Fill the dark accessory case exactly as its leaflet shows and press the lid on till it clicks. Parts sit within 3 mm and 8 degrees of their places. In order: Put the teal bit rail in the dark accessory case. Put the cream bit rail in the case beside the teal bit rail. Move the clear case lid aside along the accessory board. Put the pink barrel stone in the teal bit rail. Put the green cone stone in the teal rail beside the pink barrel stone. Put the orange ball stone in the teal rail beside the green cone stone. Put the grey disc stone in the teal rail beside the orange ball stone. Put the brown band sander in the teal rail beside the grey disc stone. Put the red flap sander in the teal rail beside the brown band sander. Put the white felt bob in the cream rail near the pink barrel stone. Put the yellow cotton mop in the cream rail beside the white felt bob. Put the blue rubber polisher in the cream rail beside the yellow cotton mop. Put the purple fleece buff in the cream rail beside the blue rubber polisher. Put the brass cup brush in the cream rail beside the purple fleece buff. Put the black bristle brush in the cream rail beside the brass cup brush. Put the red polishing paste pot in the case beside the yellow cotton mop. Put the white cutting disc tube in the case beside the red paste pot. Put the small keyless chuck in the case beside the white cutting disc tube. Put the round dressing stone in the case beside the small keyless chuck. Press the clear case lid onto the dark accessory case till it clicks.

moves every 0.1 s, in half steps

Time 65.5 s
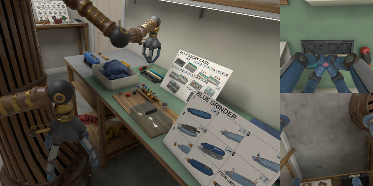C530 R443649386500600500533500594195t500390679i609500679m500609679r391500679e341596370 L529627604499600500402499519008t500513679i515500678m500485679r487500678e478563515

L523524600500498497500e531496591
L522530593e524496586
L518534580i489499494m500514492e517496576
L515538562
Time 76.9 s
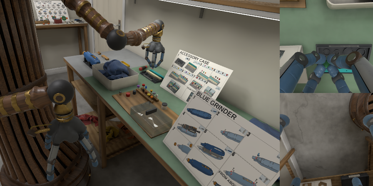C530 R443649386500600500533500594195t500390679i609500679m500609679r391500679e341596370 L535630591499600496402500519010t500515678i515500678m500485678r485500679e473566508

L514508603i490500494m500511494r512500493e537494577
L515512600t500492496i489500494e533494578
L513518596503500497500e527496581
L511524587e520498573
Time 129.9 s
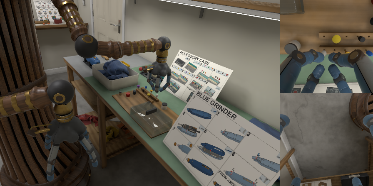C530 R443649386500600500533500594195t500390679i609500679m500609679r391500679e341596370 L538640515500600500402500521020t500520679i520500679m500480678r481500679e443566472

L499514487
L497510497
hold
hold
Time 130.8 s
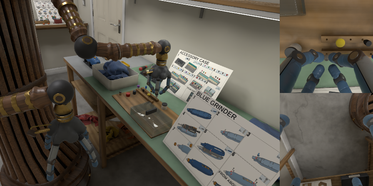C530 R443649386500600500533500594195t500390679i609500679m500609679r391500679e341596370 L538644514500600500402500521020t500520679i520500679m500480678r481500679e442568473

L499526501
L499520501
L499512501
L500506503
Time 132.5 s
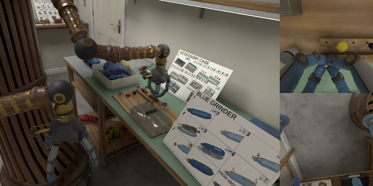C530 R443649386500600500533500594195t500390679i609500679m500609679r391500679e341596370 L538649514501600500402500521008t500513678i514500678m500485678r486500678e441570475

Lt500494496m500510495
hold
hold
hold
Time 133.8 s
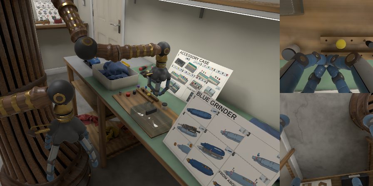C530 R443649386500600500533500594195t500390679i609500679m500609679r391500679e341596370 L538645514501600500402501521009t500513678i514500678m500485678r486500678e442568473

L497446535
L494450562
L491458586
L489468601e540496529
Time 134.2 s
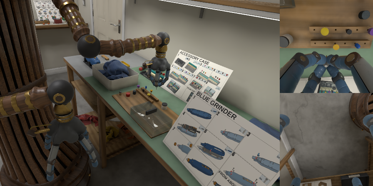C530 R443649386500600500533500594195t500390679i609500679m500609679r391500679e341596370 L537634526501600500402501521009t500513678i514500678m500485678r486500678e446567475

L489476607
L489480607501498501500
L489484610
L489488610500498500500e544504549
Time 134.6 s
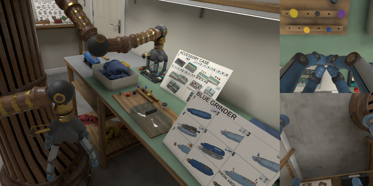C530 R443649386500600500533500594195t500390679i609500679m500609679r391500679e341596370 L535630550500600500402500521009t500513678i514500678m500485678r486500678e455568484

L489492610e546502551
L489494610e542504556
L487496611501500499500e541506560
L489498610501498499500e538504563
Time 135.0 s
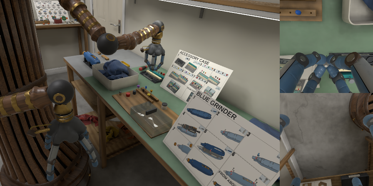C530 R443649386500600500533500594195t500390679i609500679m500609679r391500679e341596370 L533628574501600500402501520009t500513678i514500678m500485678r486500678e465569496

L489502610e538504569
L489506610e536504570
L489508610e533504573
L490512609501498499500e530504575
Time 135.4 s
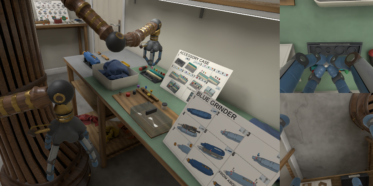C530 R443649386500600500533500594195t500390679i609500679m500609679r391500679e341596370 L531630598500600500402500519009t500513678i514500678m500485678r486500678e473569512

L487516606e527502575
L488522597e520504570
L490526584e514504563
L492534566
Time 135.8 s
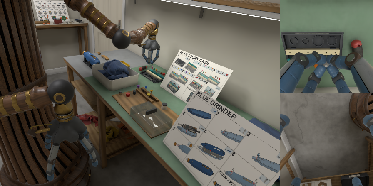C530 R443649386500600500533500594195t500390679i609500679m500609679r391500679e341596370 L529635619500600500402500519009t500513678i514500678m500485678r486500678e478570529

L493540546
L496538525
L498530510
L499516501
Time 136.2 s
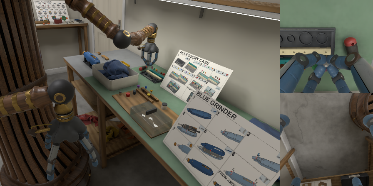C530 R443649386500600500533500594195t500390679i609500679m500609679r391500679e341596370 L528643627501600500402500518009t500513678i514500678m500485678r486500678e478572535

hold
L499498499501500499500
Lt500494497i490499494m500510494
hold
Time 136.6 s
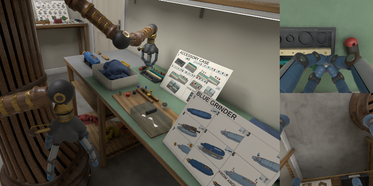C530 R443649386500600500533500594195t500390679i609500679m500609679r391500679e341596370 L528644626501600501402501518009t500513678i514500678m500485678r486500678e477573535

L497502497
L497506497
L497508497
L499508499
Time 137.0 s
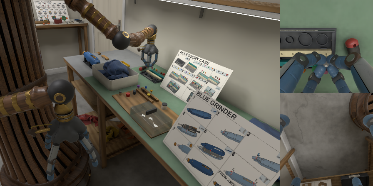C530 R443649386500600500533500594195t500390679i609500679m500609679r391500679e341596370 L528645626501600501402501519009t500514678i514500678m500485677r486500678e477573535

L500508500
L499508501
L499508501
L499508501
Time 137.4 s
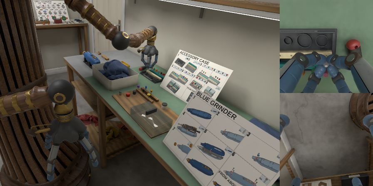C530 R443649386500600500533500594195t500390679i609500679m500609679r391500679e341596370 L528647626501600501402501518009t500514678i514500678m500485677r486500678e476574535

L497508500e501496499
L499508499
L499508499
L497508500
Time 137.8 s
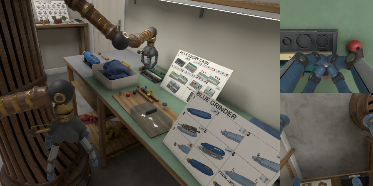C530 R443649386500600500533500594195t500390679i609500679m500609679r391500679e341596370 L528649626501600501402501519009t500514678i514500678m500485677r486500678e476574535

hold
hold
hold
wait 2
L499498499
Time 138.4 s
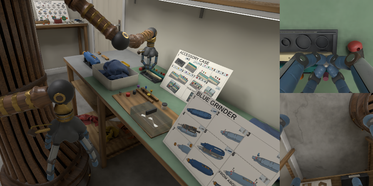C530 R443649386500600500533500594195t500390679i609500679m500609679r391500679e341596370 L528650626501600501402501518009t500514678i514500678m500485677r486500678e476574535

hold
hold
hold
Lt500497498i495499497m500505497r505500497
Lt500500499i499500500m500501500r501500500
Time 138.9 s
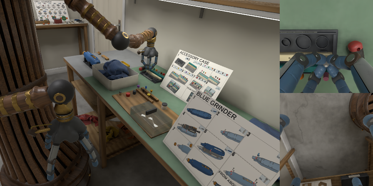C530 R443649386500600500533500594195t500390679i609500679m500609679r391500679e341596370 L529650626501600501402501518009t500514678i514500678m500485678r486500678e476574535

Lt500501500i501500500m500499500r499500500
L497498500t500502500i502500500m500499500r499500500
Lt500502500i502500499m500498499r498500499
hold
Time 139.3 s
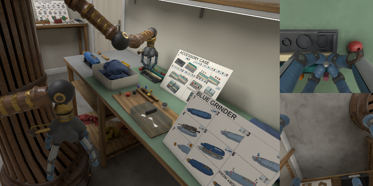C530 R443649386500600500533500594195t500390679i609500679m500609679r391500679e341596370 L528650626501600501402501518013t500516678i516500678m500483678r484500678e476574535

hold
Lt500501500
L497496500t500504500i504500501m500497501r496500501
L497490500
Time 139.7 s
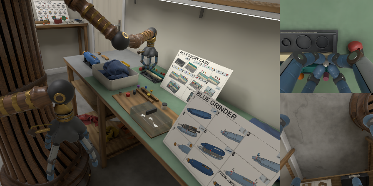C530 R443649386500600500533500594195t500390679i609500679m500609679r391500679e341596370 L528650626501600501402501518017t500518678i518500678m500482677r482500678e476574535

L499478499t500503501i504500501
L500464497m500498501
L498454486t500503500i503500500m500497501r497500500
L496448469t500503500m500497501
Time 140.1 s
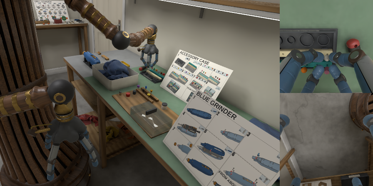C530 R443649386500600500533500594195t500390679i609500679m500609679r391500679e341596370 L528643624501600501402501518023t500522679i521500679m500479678r479500679e477573533

L496450442e498488448
L496456420e491490430
L495464405e479496422
L495474396e472498421
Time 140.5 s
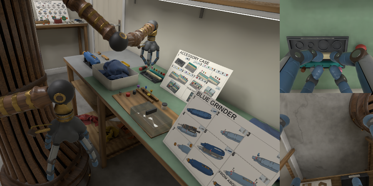C530 R443649386500600500533500594195t500390679i609500679m500609679r391500679e341596370 L528633608502600501402502518027t500524679i523500678m500477679r477500679e474571518

L497480395499502501500e467498422
L495484396e464498425
L494486395e461498427
L496488394e461496430
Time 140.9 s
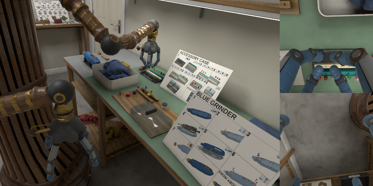C530 R443649386500600500533500594195t500390679i609500679m500609679r391500679e341596370 L527630585502600501402502519027t500524679i523500679m500477679r477500679e465572501

L497490395499502501500e460492434
L497492395e457492437
L494494395e456490440
L495496396e456490442
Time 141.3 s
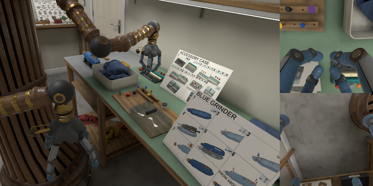C530 R443649386500600500533500594195t500390679i609500679m500609679r391500679e341596370 L526628561502600501402501520027t500524679i523500679m500477679r477500679e454570486

L497498395499502501500e456490448
L495502396e454490452
L495506396e454488455
L495510399499500501500e455490459
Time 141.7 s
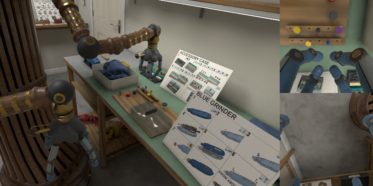C530 R443649386500600500533500594195t500390679i609500679m500609679r391500679e341596370 L526628538501600501402501521027t500524679i523500679m500477679r477500679e443568474

L496516406e461492465
L496524415499502501500e465496473
L497532430e471500483
L498538450
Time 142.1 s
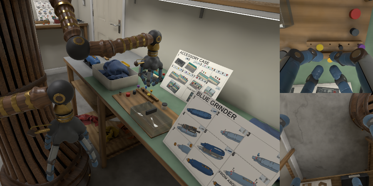C530 R443649386500600500533500594195t500390679i609500679m500609679r391500679e341596370 L525634518500600501402500521027t500524679i523500679m500477679r477500679e434568467

L499538472
L498534489
L499524499
hold
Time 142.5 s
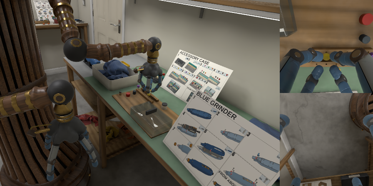C530 R443649386500600500533500594195t500390679i609500679m500609679r391500679e341596370 L525641514500600501402500521027t500524679i523500679m500477679r477500679e431570468

L499500501
hold
hold
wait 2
L500500506
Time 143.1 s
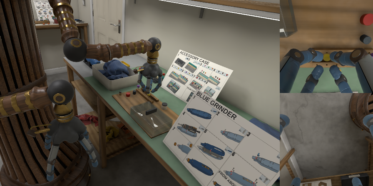C530 R443649386500600500533500594195t500390679i609500679m500609679r391500679e341596370 L525641514500600501402500521027t500524679i523500679m500477679r477500679e431570468

hold
hold
hold
L500510503
L500522503
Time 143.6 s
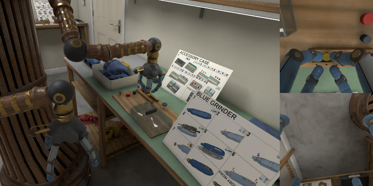C530 R443649386500600500533500594195t500390679i609500679m500609679r391500679e341596370 L525642514500600501402500522027t500524679i523500679m500477679r477500679e431571468

L498526504
L498524504
L499522501
L499516501e504498502
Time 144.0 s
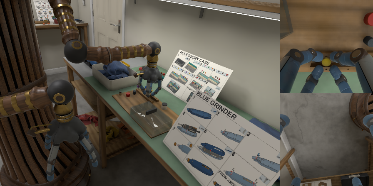C530 R443649386500600500533500594195t500390679i609500679m500609679r391500679e341596370 L525647515500600501402500521027t500524679i523500679m500477679r477500679e431573470

hold
L500500503
hold
Lt500495500i496500500m500505500r505500500
hold
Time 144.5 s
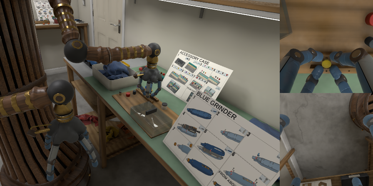C530 R443649386500600500533500594195t500390679i609500679m500609679r391500679e341596370 L525649515500600501402500521026t500523679i523500679m500477679r477500679e431572470

Lt500495500i496500500m500506500
Lt500495500i495500500m500506499r505500500
Lt500499500i495500500m500501499r502500500
Lt500498499i498500499m500504498r503500499
L499500501t500495497i494500496m500509496r507500496
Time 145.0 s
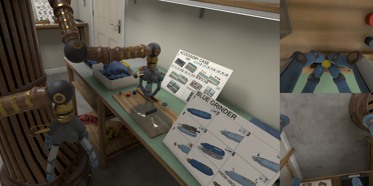C530 R443649386500600500533500594195t500390679i609500679m500609679r391500679e341596370 L525649515500600501402500521018t500519680i519500680m500481680r481500680e431572470

Lt500492495i490500493m500513493r511500493
Lt500491495i489500493m500513493r512499493
hold
Lt500493496i490499495
